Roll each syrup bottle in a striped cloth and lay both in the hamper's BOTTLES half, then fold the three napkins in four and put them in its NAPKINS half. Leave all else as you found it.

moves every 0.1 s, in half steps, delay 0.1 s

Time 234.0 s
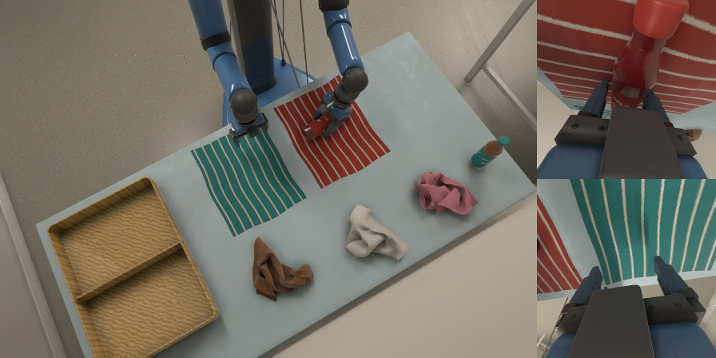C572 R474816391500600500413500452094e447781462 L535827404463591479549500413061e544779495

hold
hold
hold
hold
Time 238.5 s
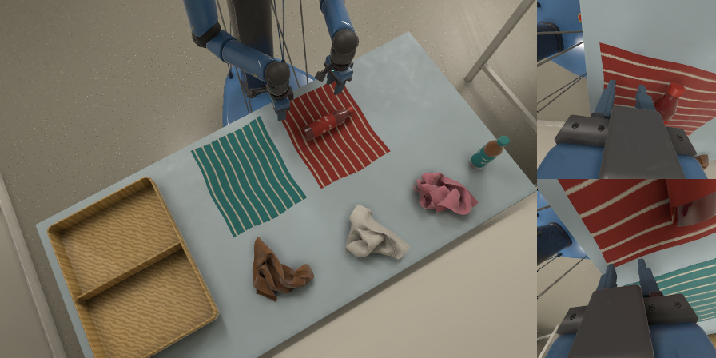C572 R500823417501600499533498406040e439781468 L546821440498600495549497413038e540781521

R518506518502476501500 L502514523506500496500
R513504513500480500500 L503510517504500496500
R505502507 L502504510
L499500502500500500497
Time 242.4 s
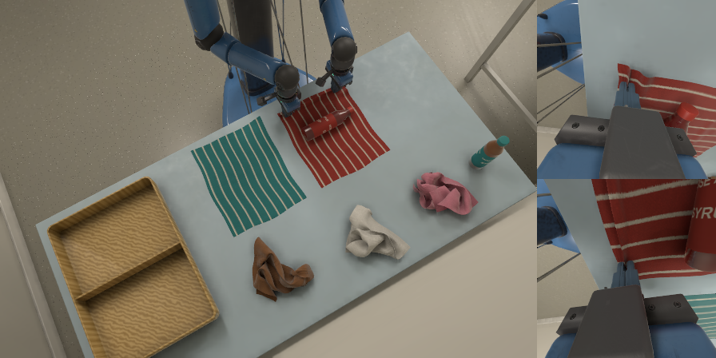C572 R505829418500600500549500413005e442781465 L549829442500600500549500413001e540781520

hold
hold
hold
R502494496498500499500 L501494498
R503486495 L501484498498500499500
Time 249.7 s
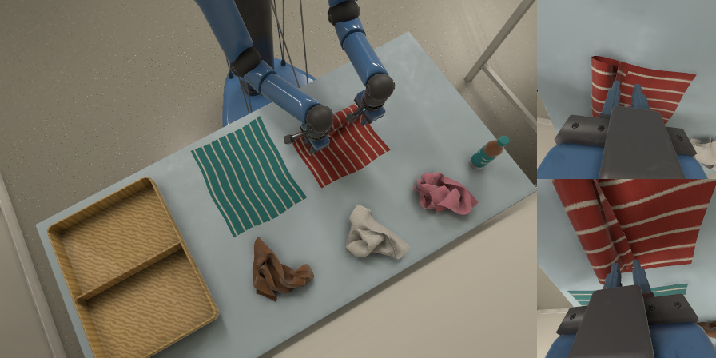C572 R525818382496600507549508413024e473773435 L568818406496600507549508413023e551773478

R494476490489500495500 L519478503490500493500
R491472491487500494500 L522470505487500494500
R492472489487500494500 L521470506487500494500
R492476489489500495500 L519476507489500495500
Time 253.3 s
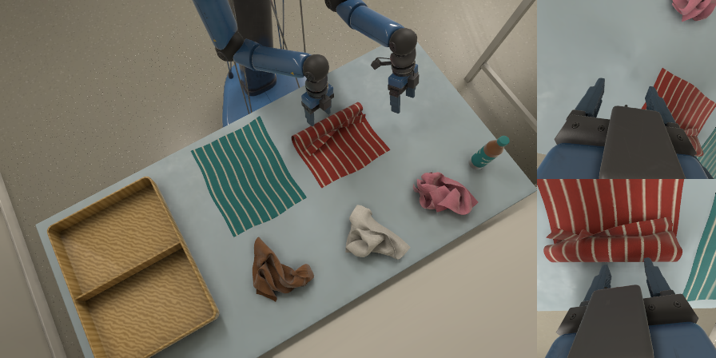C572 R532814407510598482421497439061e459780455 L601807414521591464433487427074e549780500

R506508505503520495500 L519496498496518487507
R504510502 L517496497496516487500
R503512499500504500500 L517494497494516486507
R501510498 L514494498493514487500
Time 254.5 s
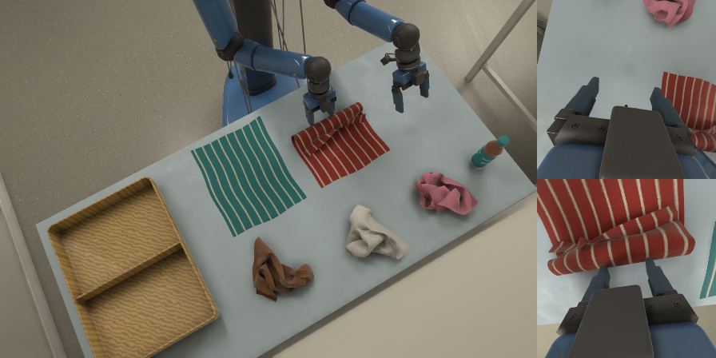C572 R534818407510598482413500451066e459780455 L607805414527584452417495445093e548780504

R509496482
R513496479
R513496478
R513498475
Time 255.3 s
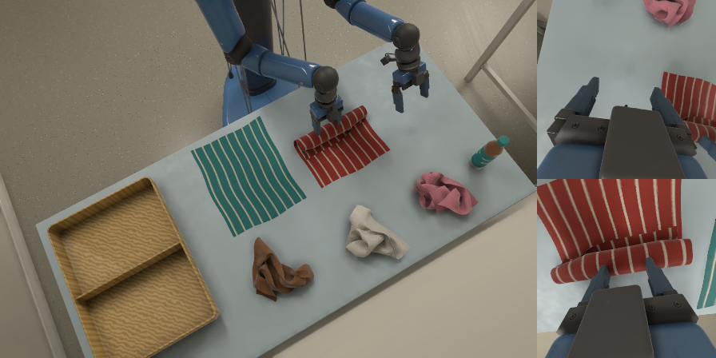C572 R539817397510598482413500451066e468778448 L607805414527584452417495445093e548780504

R517496471
R517496471
R516498472
R513500473
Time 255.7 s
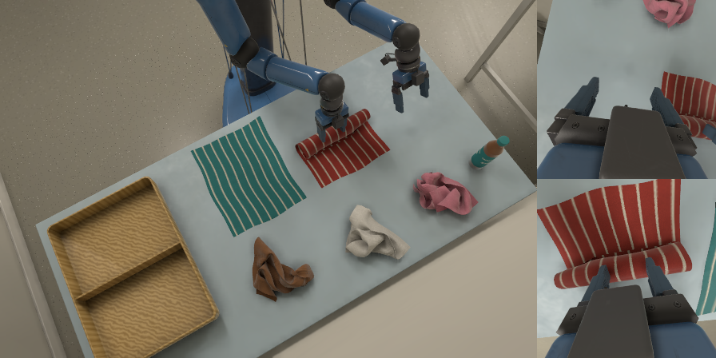C572 R543816391510598482413500451066e472776445 L607805414527584452417495445093e548780504

R512502477
R513502479
R511502483
R507502486
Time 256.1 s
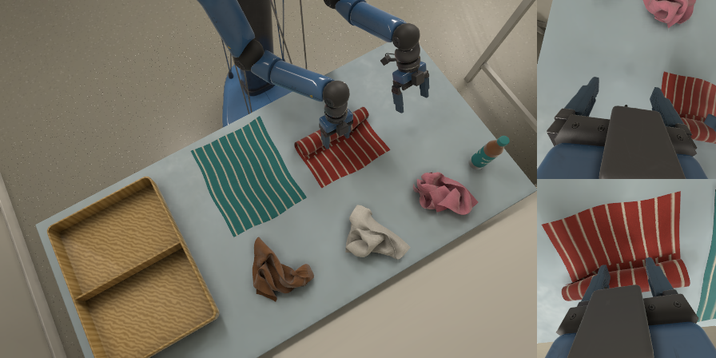C572 R546817385510598482413500451066e476774441 L607805414527584452417495445093e548780504

R504500491
hold
R500492500
R499484502
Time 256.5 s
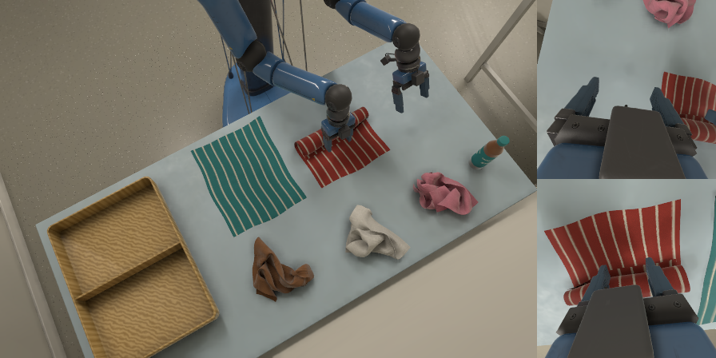C572 R547817384510598482413500451066e477773440 L607805414527584452417495445093e548780504

R496480509
R492482516
R494490513
hold
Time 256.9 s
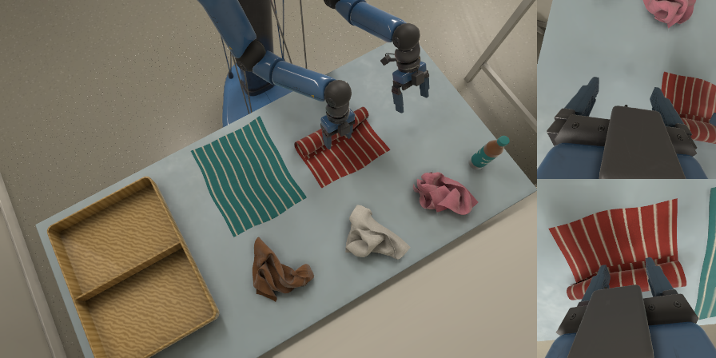C572 R546813385510598482413500451066e476774441 L607805414527584452417495445093e548780504

hold
hold
R488500519
R477500542
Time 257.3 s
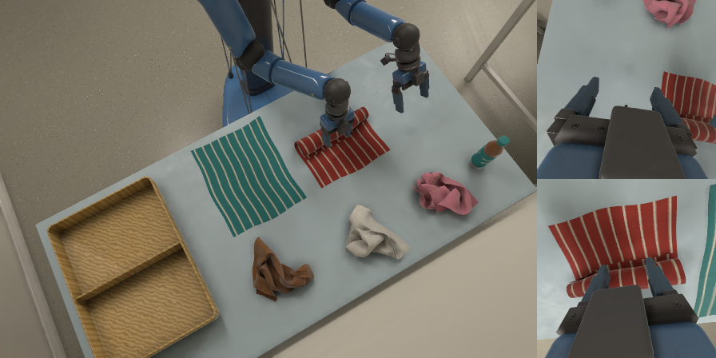C572 R545813387510598482413500451066e475775442 L608806413527584452417495445093e548780504

R470500554
R467502557
R472506546
R480510535
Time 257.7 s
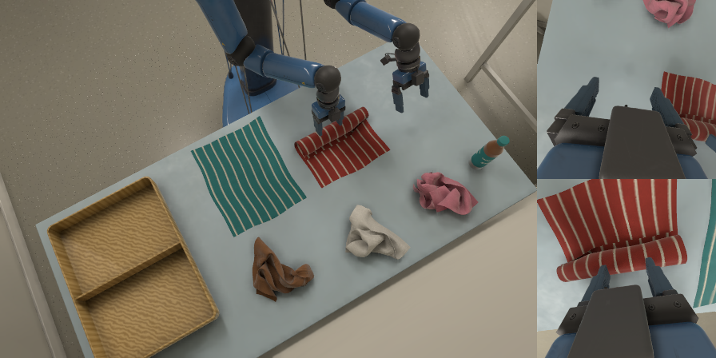C572 R538813399510598481413500451066e467778450 L607805414527584452417495445093e548780504

R487512525
R491514518
R496514509
R499514502
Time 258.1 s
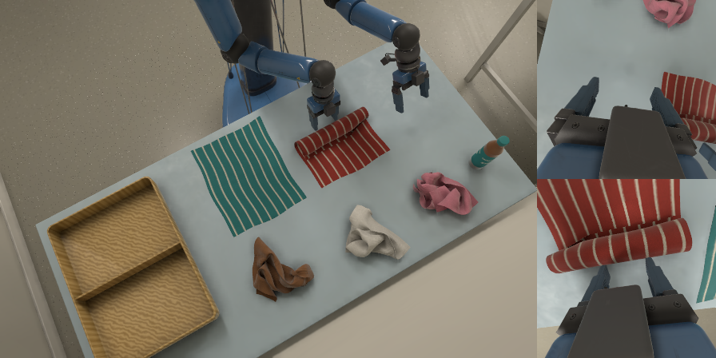C572 R536816403510598482413500451066e463779452 L607805414527584452417495445093e548780504

R501512498
R502508496
R504502493
R506498487
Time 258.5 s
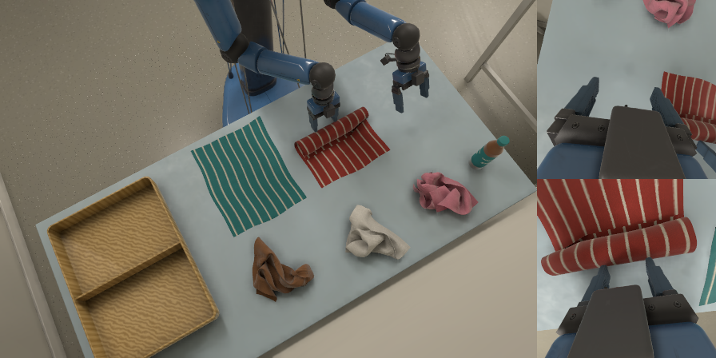C572 R536818402510598482413500451066e463779452 L607805414527584452417495445093e548780504

R508496484
R509496482
R513496479
R514496476
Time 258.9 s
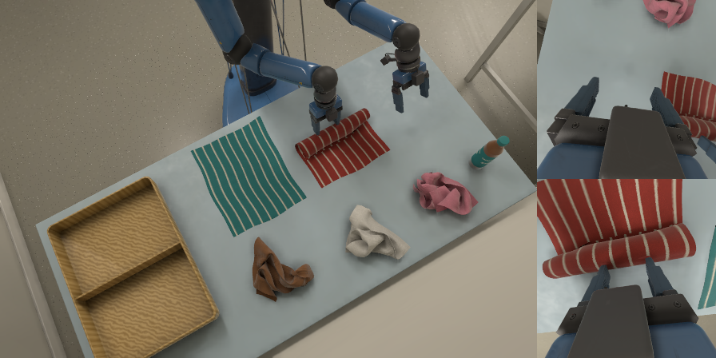C572 R538818399510598482413500451066e466778450 L607805414527584452417495445093e548780504

R513496473
R513496473
R516498472
R516496472
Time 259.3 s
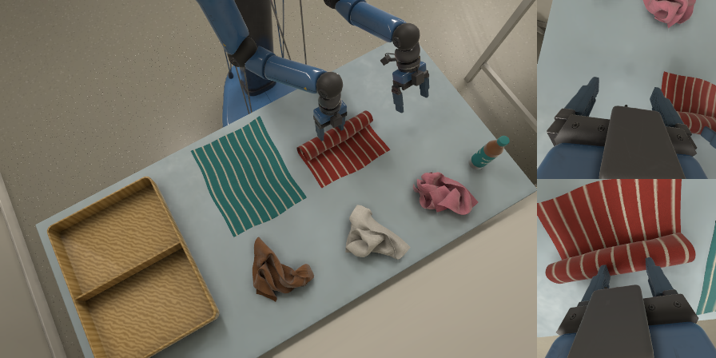C572 R542817393510598482413500451066e470777447 L607805414527584452417495445093e548780504

R514498471
R517498471
R516498472
R514498471
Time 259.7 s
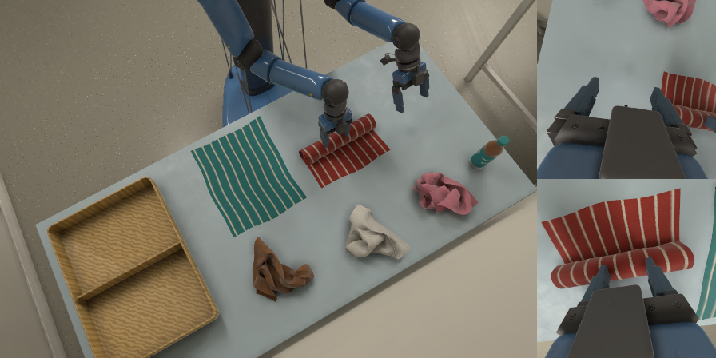C572 R546816386510598482413500451066e476774441 L607805414527584452417495445093e548780504

R513500473
R514500476
R513500479
R510502480
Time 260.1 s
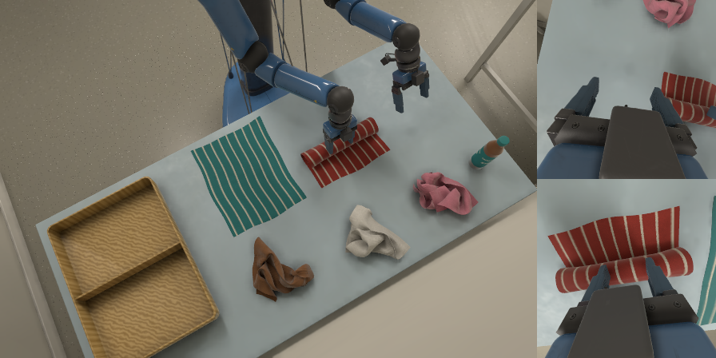C572 R548816381510598482413500452066e479772438 L607806413527584452417495445093e548780504

R509502482
R507502486
R504502493
hold
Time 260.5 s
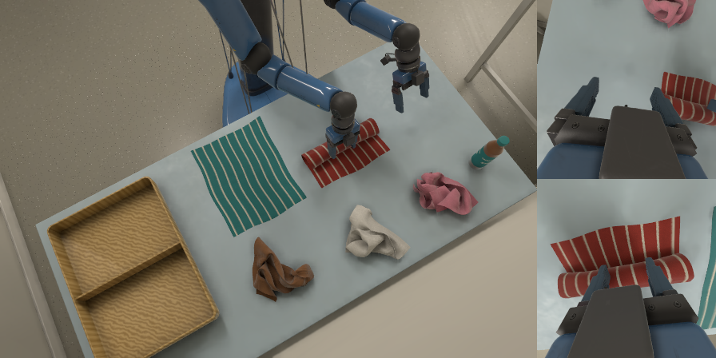C572 R550817377510598482413500451066e481770436 L607805414527584452417495445093e548780504

hold
R498492504
R496488507
R494486513
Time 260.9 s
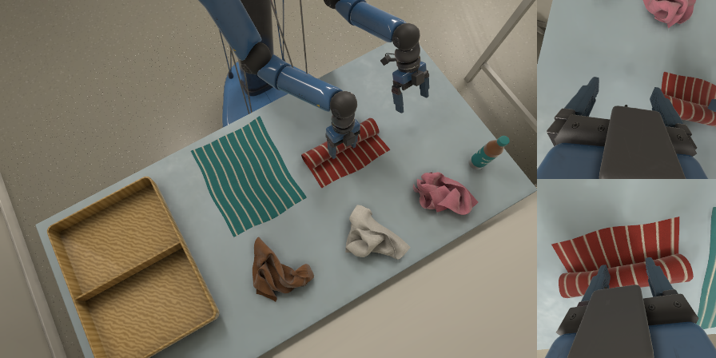C572 R550815378510598482413500451066e481771436 L607805414527584452417495445093e548780504

R491486518
R484492528498500499500
R478498540496500498500
R475500546496498498500
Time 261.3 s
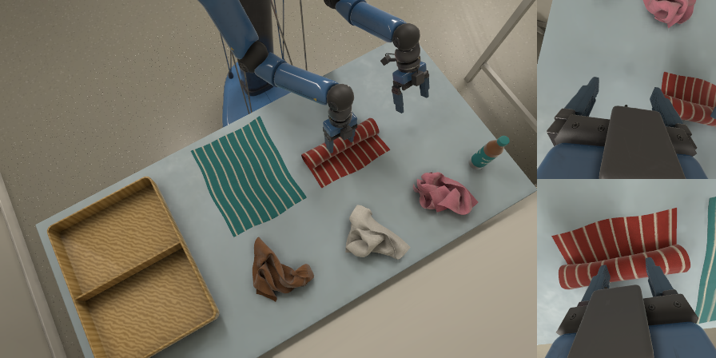C572 R547814383511598481413500452066e478772439 L607806413527584452417495445093e548780504

R478502540496500498500
R484506528
R493512514
R497516505
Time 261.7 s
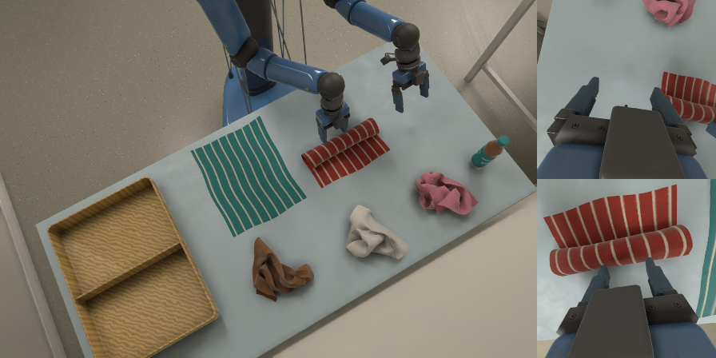C572 R543815390512597479413500451066e471776446 L607805414527584452417495445093e548780504

R497518505
R497516505
R498510504
R502502496
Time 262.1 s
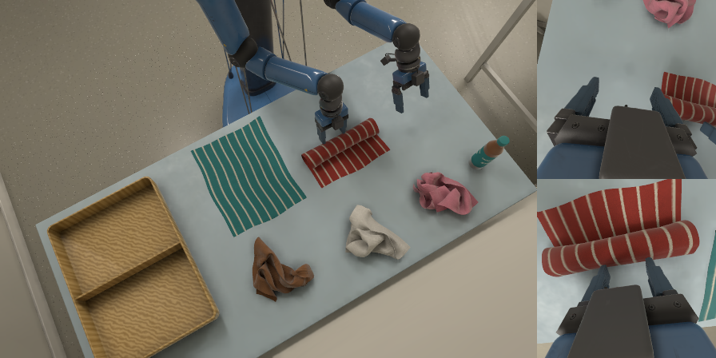C572 R543818391511597479413500451066e470777446 L607805413527584452417495445093e548780504

R506498487
R509496482
R509496482
R511496479
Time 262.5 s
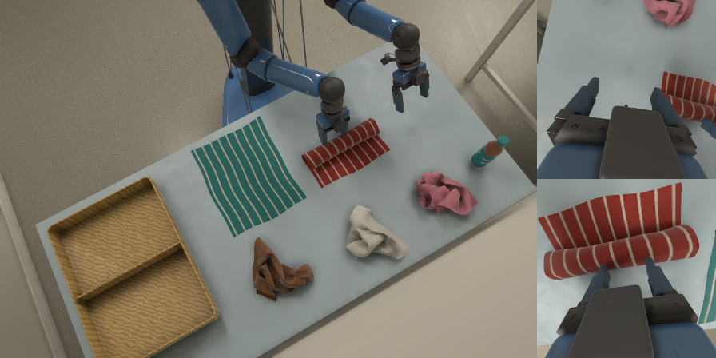C572 R544818389512597479413500452066e472776445 L607805414527584452417495445093e548780504

R513496478
R514496476
R513496473
R514496471
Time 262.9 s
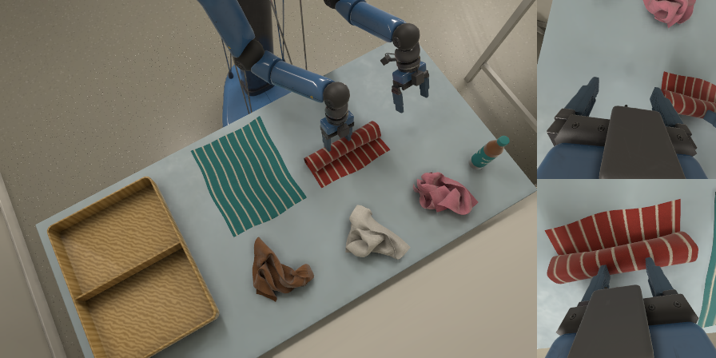C572 R547817383511597479413500451066e475774442 L607805414527584452417495445093e548780504

R516496472
R516496472
R516496472
R514496471
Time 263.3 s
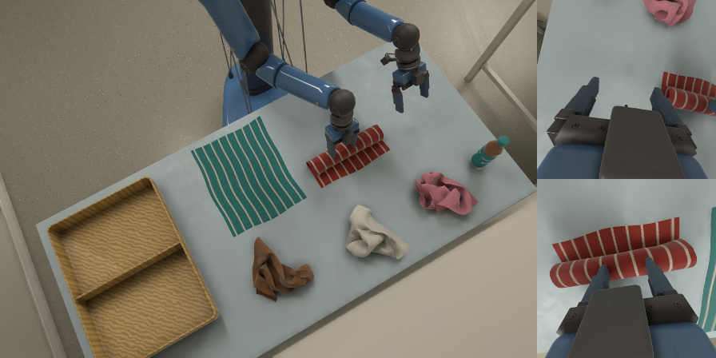C572 R551816377511597479413500451066e480771437 L607805414527584452417495445093e548780504

R513496473
R514498476
R513500478
R511502479
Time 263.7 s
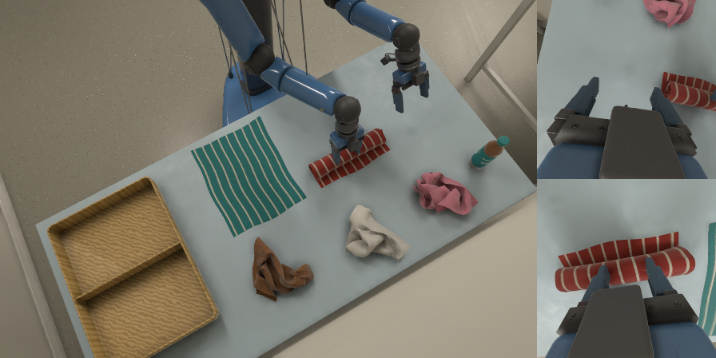C572 R554816371511597479413500452066e484768433 L607805414527584452417495445093e548780504

R510502480
R508502484
R507502486
R506500492
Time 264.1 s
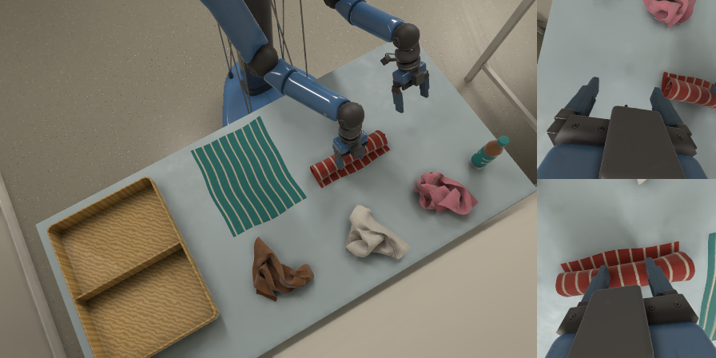C572 R556816367511597479413500451066e487766430 L607805414527584452417495445093e548780504

hold
hold
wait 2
R496494503
R494488508
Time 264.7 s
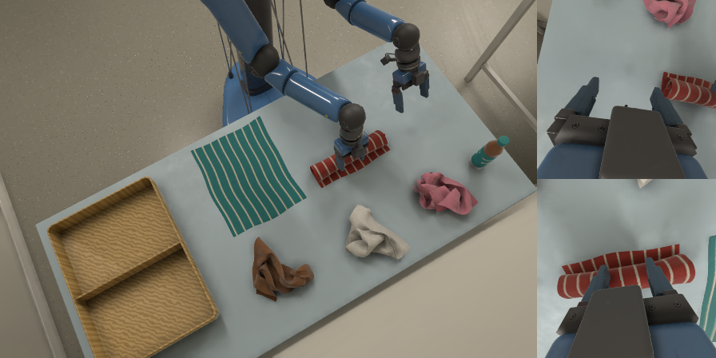C572 R556816367512597479413500451066e487765429 L607805414527584452417495445093e548780504

R494484513
R492484516
R485490526498500499500
R480498535496500498500
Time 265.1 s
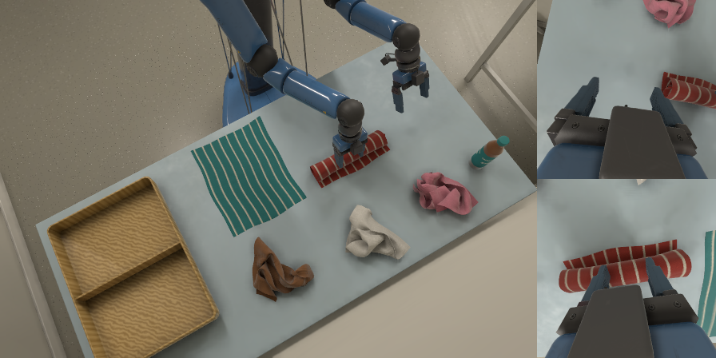C572 R555813370512597479413500452066e484768432 L607805414527584452417495445093e548780504

R478502538496500498500
R482500536496500498500
R486506524
R494512513
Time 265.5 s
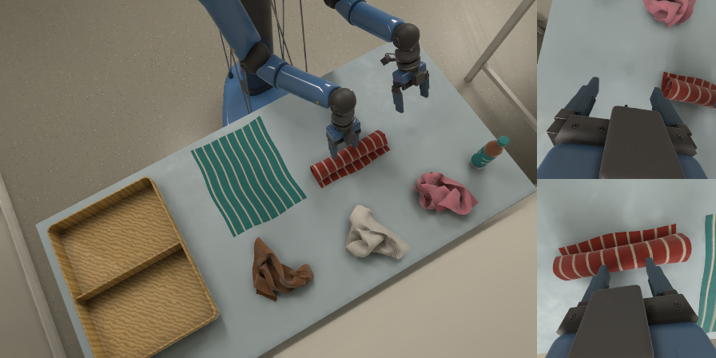C572 R551813377513596476413500451066e480772437 L607805414527584452417495445093e548780504

R496516507
R497518505
R498516504
R499510502
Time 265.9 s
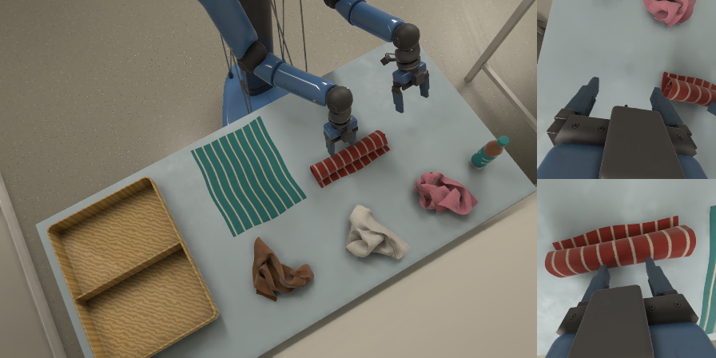C572 R549817379513596476413500451066e478773439 L607806413527584452417495445093e548780504

R502504496
R505498489
R509496482
R513496479
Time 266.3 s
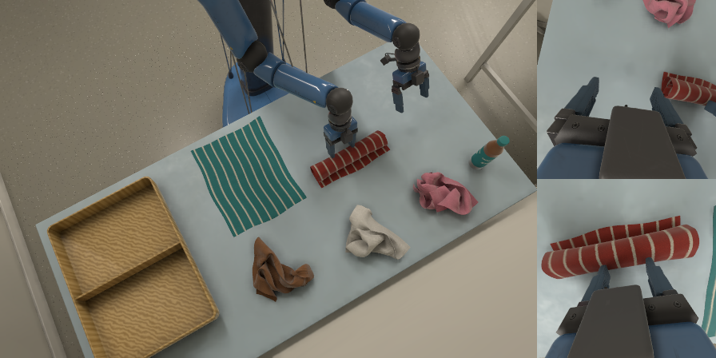C572 R550818378513596476413500451066e479772438 L607805414527584452417495445093e548780504

R513496478
R513496475
R513496475
R513496473
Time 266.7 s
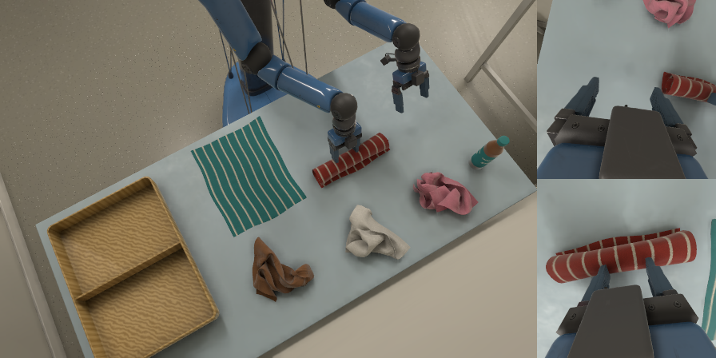C572 R553817373513596476413500451066e482770435 L607805414527584452417495445093e548780504

R514496471
R516494472
R515494474
R513496473
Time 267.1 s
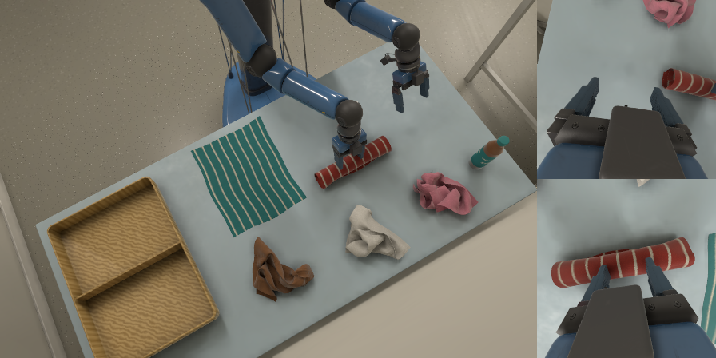C572 R556816367513596476413500451066e487765430 L607805414527584452417495445093e548780504

R513496475
R510498480
R511500483
R509498487
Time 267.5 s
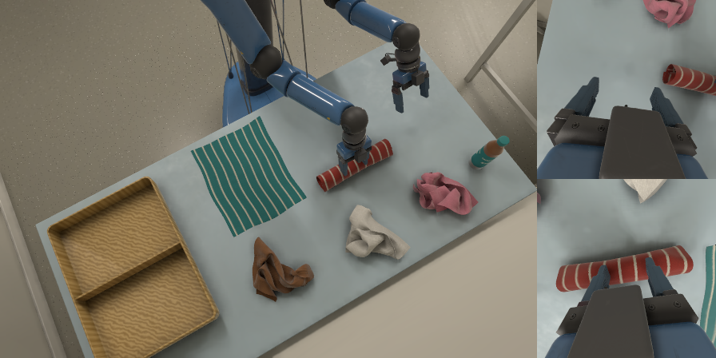C572 R559816361513596476413500451066e490762426 L607805414527584452417495445093e548780504

R504498493
hold
hold
hold
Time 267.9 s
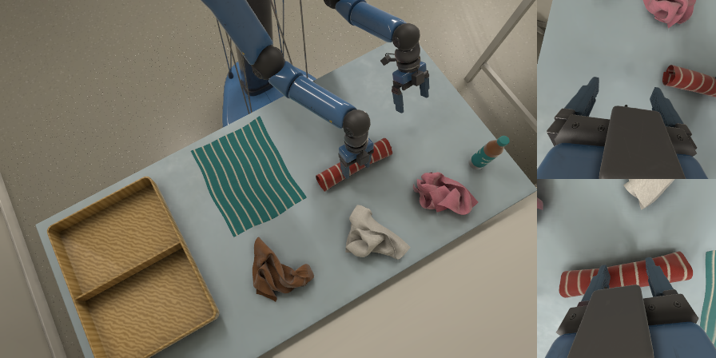C572 R560816360513596476413500451066e491761425 L607805414527584452417495445093e548780504

hold
R499492502501506498500 L515498492496500498500
R499484502504512497500 L531498482494498495500
R498482504507516499500 L539496475493498492500
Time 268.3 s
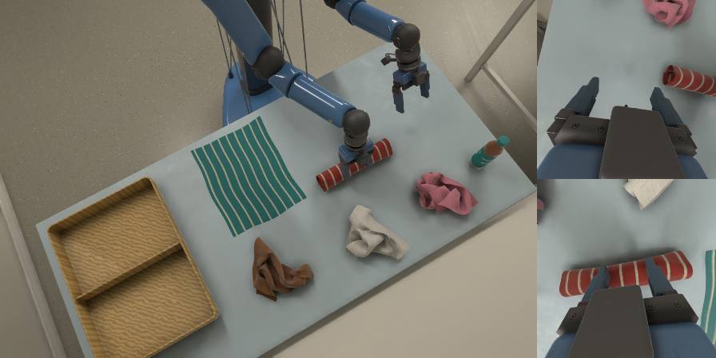C572 R560814360513596476411501454066e491761425 L610805412528583451417495445093e549780503

R498482504507520499500 L543494472491500491500
R498490504505524498500 L543496472490500493500
R497496505505526498503 L538498474492498494500
R497500505507530499500 L535498475492498494500
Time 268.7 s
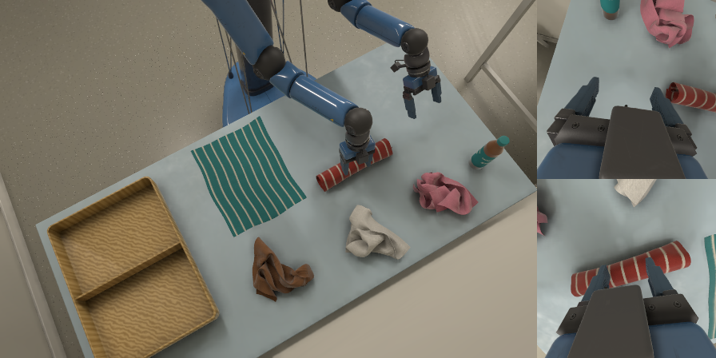C572 R560812361511597479406503467066e492760424 L618805407532578447417496445093e552779500

R497500505505532498505 L536496473492500494500
R497500505505532498500 L536496473494500495500
R497500505507532499500 L536498473494498495497
R498500504507534499500 L536498473492498494500
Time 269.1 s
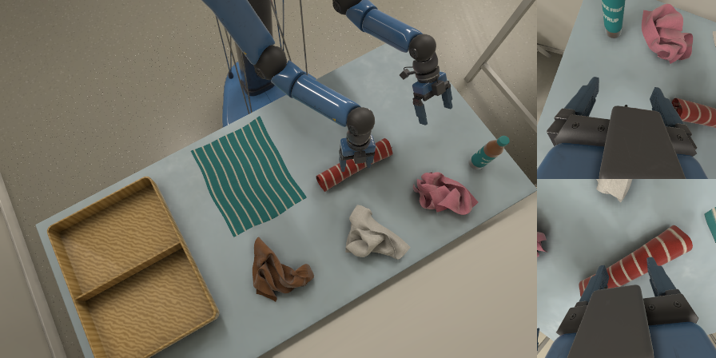C572 R559812362507598481401506490071e493759424 L626804401536574443417497444093e556778495

R497500505505536498503 L539498472492500494500
R497500505505536498500 L536498473494500495500
R497500505507536499500 L536498473494498495500
R497500505507536499500 L536498473494498495500
